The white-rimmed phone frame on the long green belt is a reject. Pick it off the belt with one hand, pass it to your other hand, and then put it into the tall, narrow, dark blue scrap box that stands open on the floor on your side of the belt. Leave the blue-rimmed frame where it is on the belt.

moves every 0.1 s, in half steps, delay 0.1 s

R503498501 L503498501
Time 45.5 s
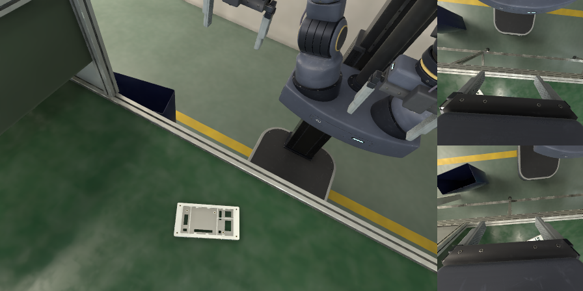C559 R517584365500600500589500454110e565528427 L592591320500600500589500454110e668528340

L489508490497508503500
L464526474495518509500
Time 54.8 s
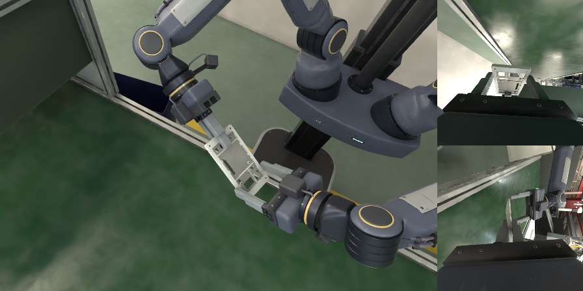C559 R517609310566547441534412468007e531549395 L531618298437553557433500426075e642583293

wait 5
R507496501
hold
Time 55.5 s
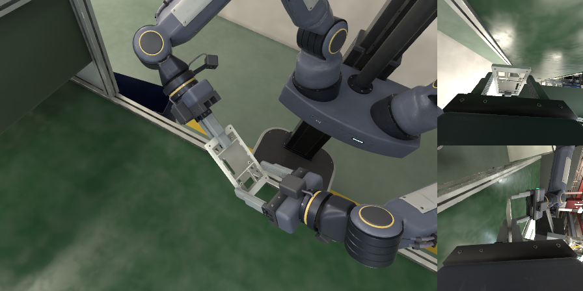C559 R517609310566547441535412468006e531549395 L531618298437553557433500426075e642583293

hold
hold
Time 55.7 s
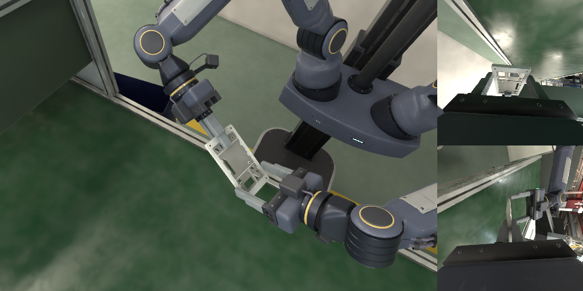C559 R518609310565547441535412468006e531548395 L531618298437553557432500426075e642583293

L501498502500500500514
hold
R505496502
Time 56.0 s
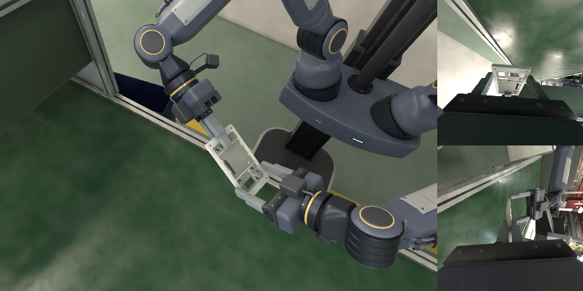C559 R518609310565547441535412468006e531548395 L531618298437553557432500426075e642584293

hold
hold
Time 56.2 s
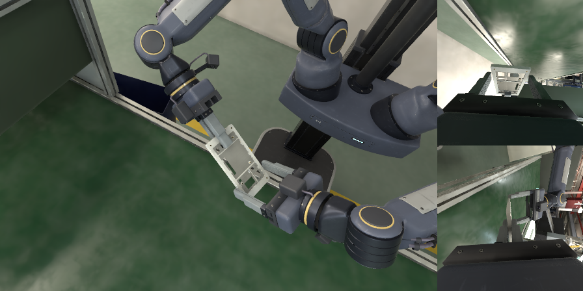C559 R518608310566547441534412468006e531548395 L531618298438553558432500426088e641584293

hold
R500496504 L508498499500500500521
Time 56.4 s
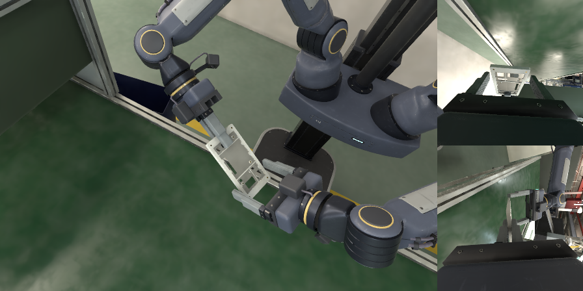C559 R518608310566547441534412468006e531548395 L531618298437553557432500426089e641584293

R487490525 L526492484
R475482553 L548486474
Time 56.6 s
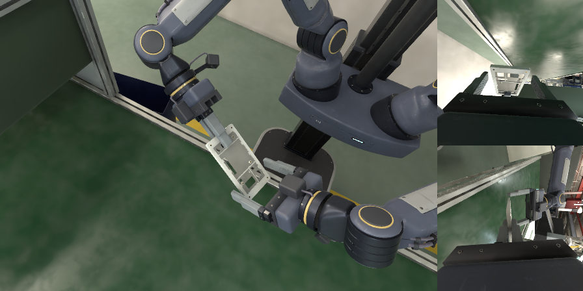C559 R518608311566547441534412468006e531548395 L531618298438553557432500426102e642584293

R480488582499498503500 L569484493
R494502599499494503500 L582488527497500499500
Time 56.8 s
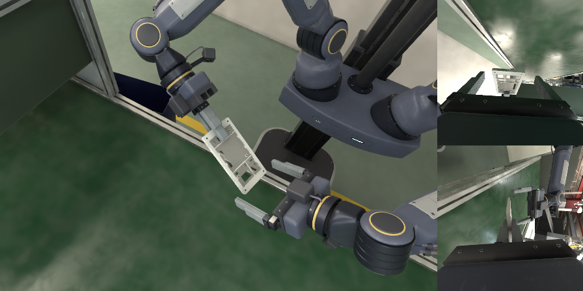C559 R515607315565547441535412468006e531547398 L536617295438553557432500426110e645582291

R506518607498484510500 L586496556496500495500e594456489
R513528608495474518500 L583502572491500491500
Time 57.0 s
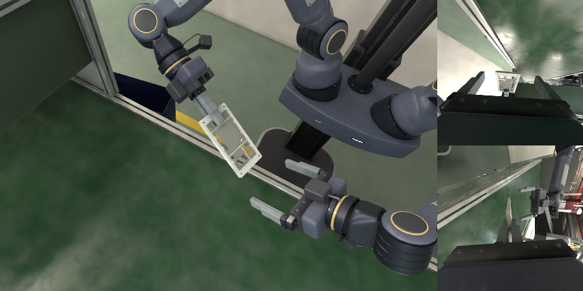C559 R514607325566547442536412469006e532545403 L544616297437553557433500426110e655578289

R514532605495468522500 L581506578490500487500
R514532605495466522500 L579506578487502486500
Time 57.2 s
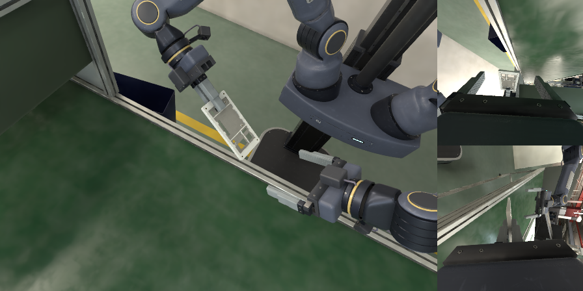C559 R515610336568550446543414474006e534544406 L552616304439557555433500426110e664573289

R511534607495466522500 L579508578487502486500
R507536604495466522500 L579506578487502486500
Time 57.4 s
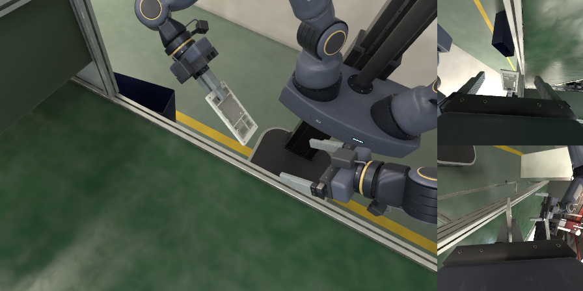C559 R516613347569555453553417481006e535543409 L560617312442562552433500426110e671565292

R501538605495466522500 L581506578489500485500
R497540606495466522500 L580506576489500485500
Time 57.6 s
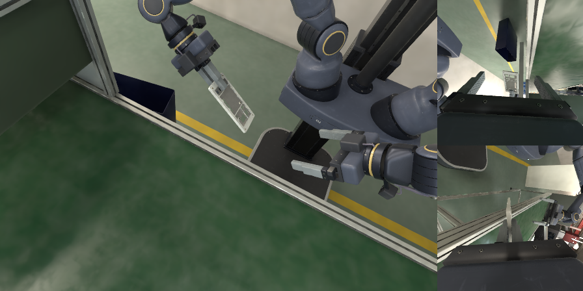C559 R516617358570559460561421490006e536542412 L568618320445567550433499426110e676559296

R492540604493466523500 L577506573488500488500
R487542602493466523500 L570504567488502488500
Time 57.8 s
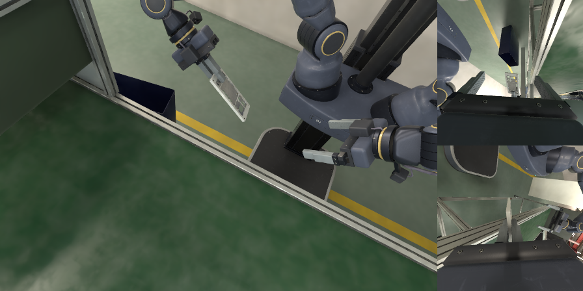C559 R516621369570564467567426499006e536541414 L576618328448572546433500426110e681552301

R481546600495468522500 L558504555491502491500
R476550598495468522500 L543502542494502492500
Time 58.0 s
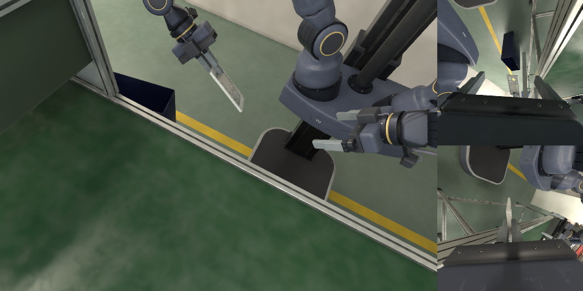C559 R515626379568568473573432510006e537541415 L583619335451576543433499426110e685546307

R470550595495468522500 L526502523
R464550591495466522500
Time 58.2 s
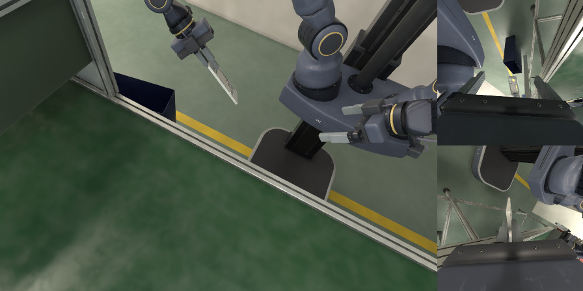C559 R512631390565573479576438519006e536542417 L588620340454578542433499426110e687543311

R461552588495468522500
R456554583495468522500 L502498499500500500500
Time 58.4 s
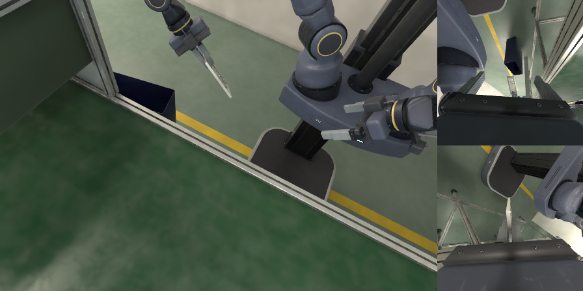C559 R508636399561577485577444530006e534544418 L589620341454579541433500426110e687542312

R453554580493468523500
R448554576493468523500
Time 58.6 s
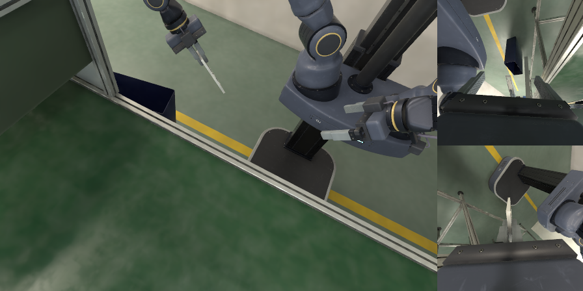C559 R503642408557582490577451540006e532546419 L589620341454579541433500426110e687543312

R443556574493468523500
R439558569495468522500
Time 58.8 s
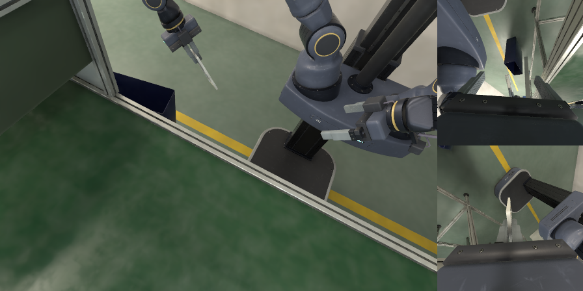C559 R498648416551586494576458550006e529549421 L589620341455579541433500426110e687542312

R438556563495468522500
R434556558494468525500
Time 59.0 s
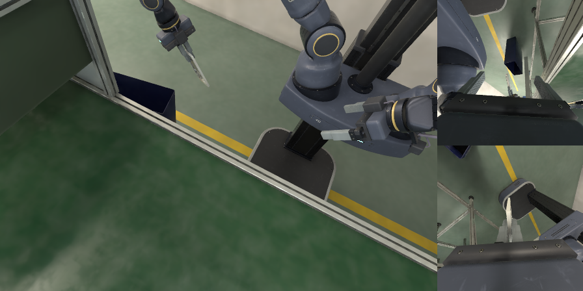C559 R491654423545589497572465560006e526552423 L589620341455579541433500426110e687542312

R431556555494468525500
R426556551494468525500
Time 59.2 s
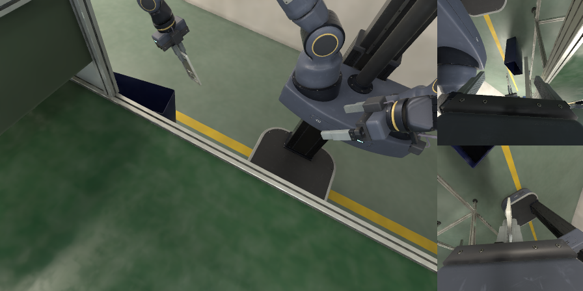C559 R485660429538592500567472569006e523556425 L589620341455579541433500426110e687542312

R426554544493468523500
R425554543493468523500
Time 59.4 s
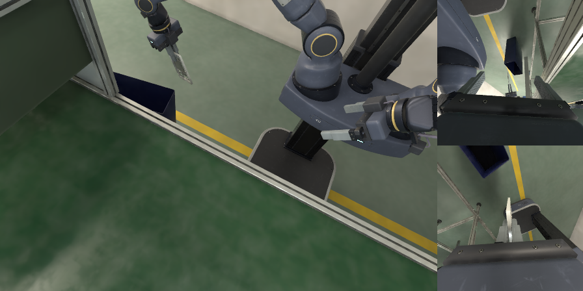C559 R477666435530595502561479577006e520561427 L589620341455579541433500426110e687542312

R426554540493468523500
R426552535494468525500
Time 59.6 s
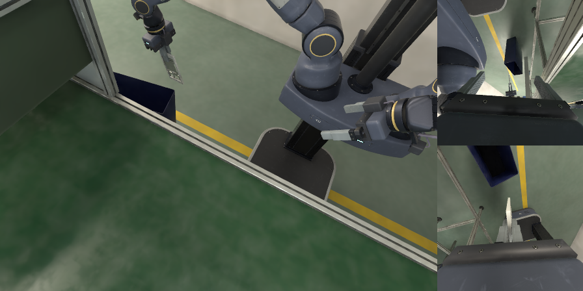C559 R469672440523597503553485584006e517567429 L589620341455579541433500426110e687542312

R426552531494468525500
R428552526493470523500
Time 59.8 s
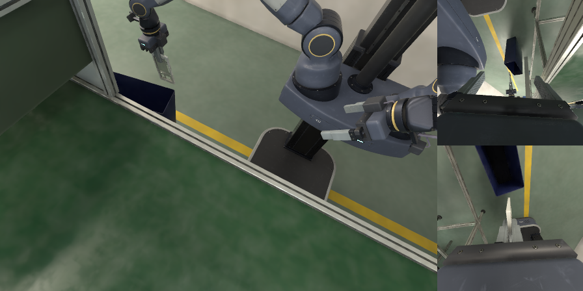C559 R461678444515599503543491590006e515573432 L589620341455579541433500426110e687542312

R435562527495476518500e483582536
R445572529496482515500e489598553
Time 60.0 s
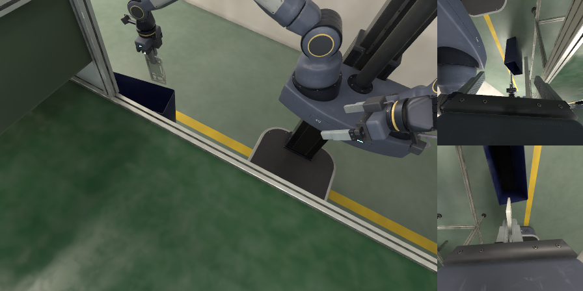C559 R454683447507600501533496594006e513579435 L589620341455579541433500426110e687542312

R458580530e497610552
R473582528e497616537
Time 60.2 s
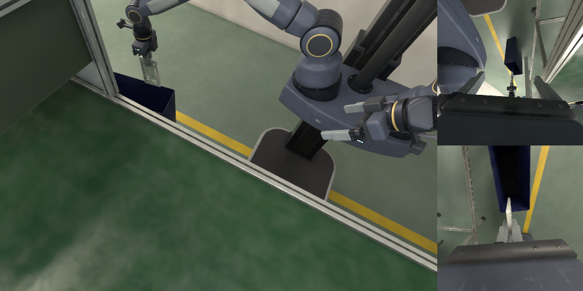C559 R448691449502600501526499596006e512589440 L589620341455579541433500426110e688542312

R486578517e497602519
R495560509e501576506
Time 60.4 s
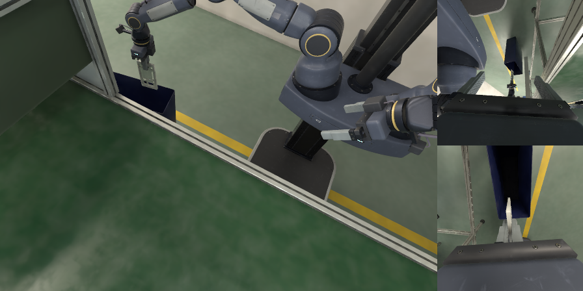C559 R445700453501600500525500597006e511601444 L589619341455579541433500426110e688542312

R499532503e504544505
R500508500
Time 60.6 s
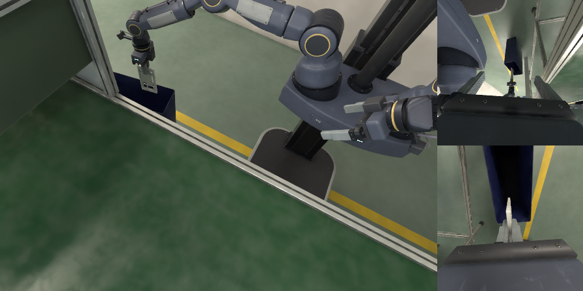C559 R444707454501600500526500597006e511610445 L589620341455579541433500426110e687543312

hold
hold
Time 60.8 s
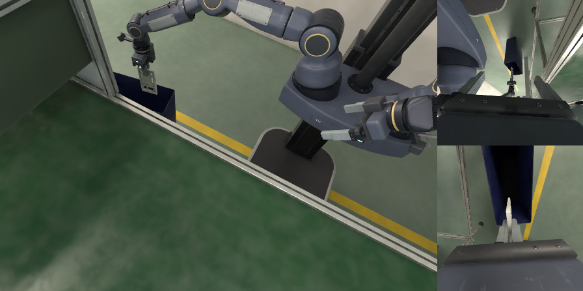C559 R444708454500600500526500597006e512612446 L589620341455579541433500426110e687542312

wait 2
R501498497
hold
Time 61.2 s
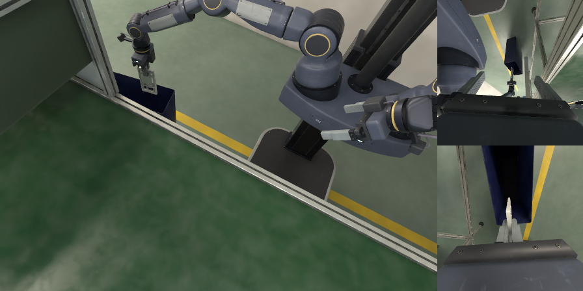C559 R444708454500600500526500597006e512612445 L589620341455579541433500426110e687542312

hold
hold
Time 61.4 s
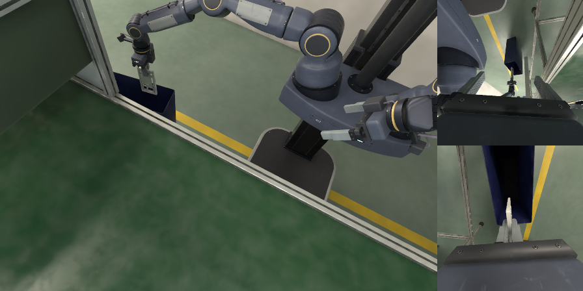C559 R443708453500600500526500597006e512612445 L589620341455579541433500426110e687542312

R505516506
R509534509e509540509
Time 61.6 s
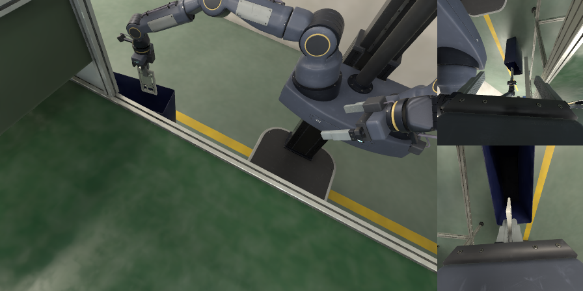C559 R443708454500600500526500597006e512612445 L589620341455579541433500426110e687542312

R509542511500498500500e515552513
R508534512e514548511
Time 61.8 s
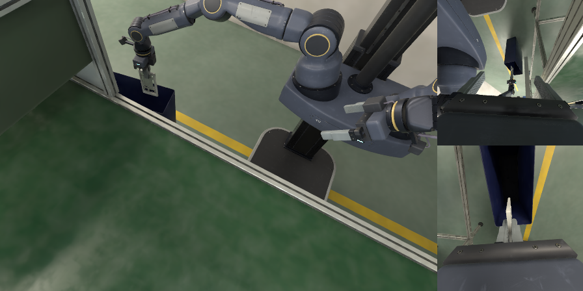C559 R444713454501600500526500597006e512616446 L589620341455579541433500426110e687542312

R506522508501500502500e508532507
hold
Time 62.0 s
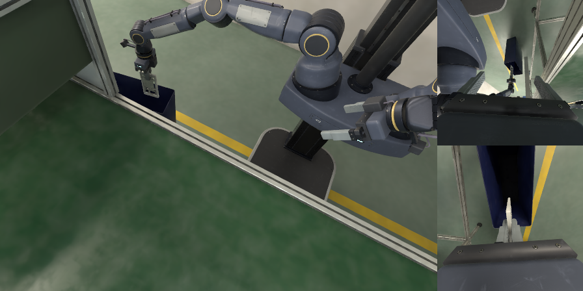C559 R445717456500600500525500597006e514621447 L589620341455579541433500426110e687542312

hold
R503496501
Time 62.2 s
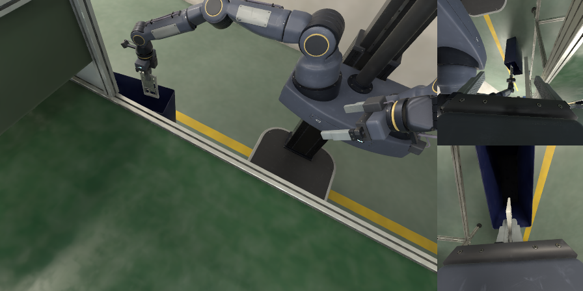C559 R445717456500600500525500597006e514622448 L589620341455579541433500426110e687542312

hold
R503500501 L503504501
R503508501e498514496 L503510501e499512498
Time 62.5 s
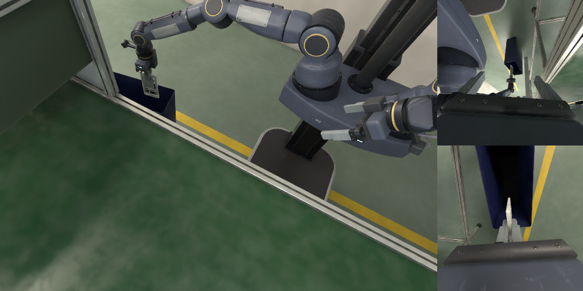C559 R445717456500600500525500597006e514622448 L589620341455579541433500426110e687542312

R502518499e498522496 L503518501e500522500
R502526499e499530498 L503524501e501530502
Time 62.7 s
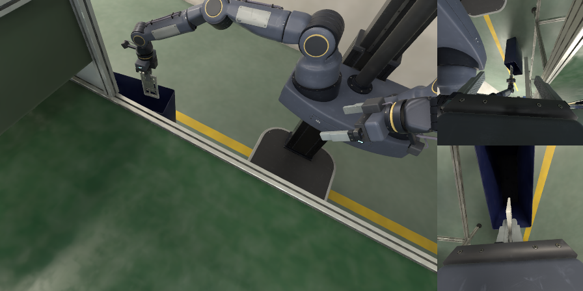C559 R445719456500600500525500597006e514623448 L589621341455579541433500426110e687543312

R502530499e500536500 L503530501e500534500
R503536501e499542498 L503538501e499540498
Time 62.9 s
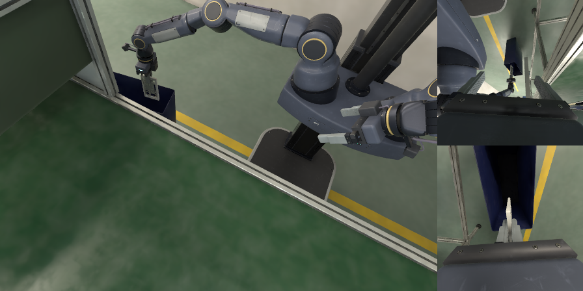C559 R445722456500600500525500597006e514626447 L589624341455579541433500426110e687546312

R503544501e500550496 L503548501e497544497
R502550499e499556492 L503554501e496546495
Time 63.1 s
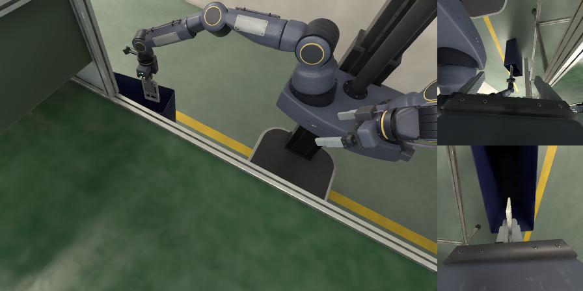C559 R445726456500600500525500597006e514630447 L589629341455579541433500426110e687550311

R503546501e499552494 L503548501e497544497
R503540501e499544498 L503540501e500542500
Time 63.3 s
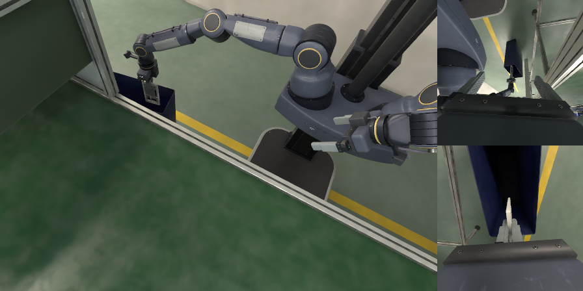C559 R445732456500600500525500597006e514635447 L589635341455579541432500426110e687555311

R501538502e499544498 L504540500e500540500
R502540499e499544498 L504540500e498542501
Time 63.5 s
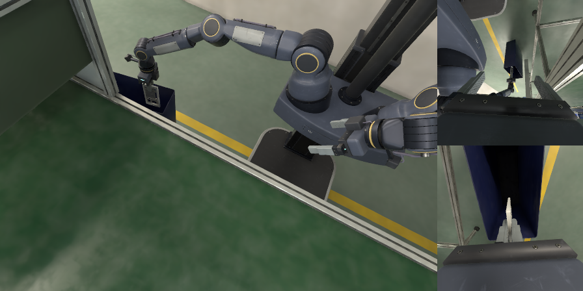C559 R445736456500600500525500597006e514640447 L589639341455579541433500426110e687559311

R502538499e499542498 L503540501e498542501
R503536501e500542500 L503538501e499542503
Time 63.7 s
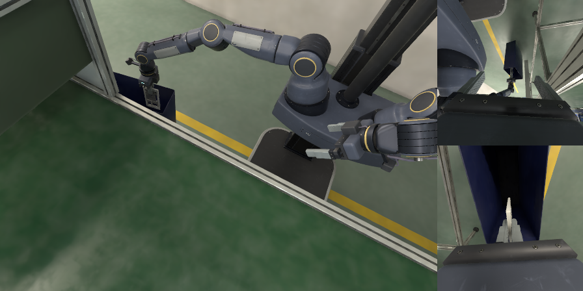C559 R445741456500600500525500597006e514645447 L589643341455579541433500426110e687564311

R503540501e499546498 L503542501e498544501
R500538500e499544498 L503538501e498542501
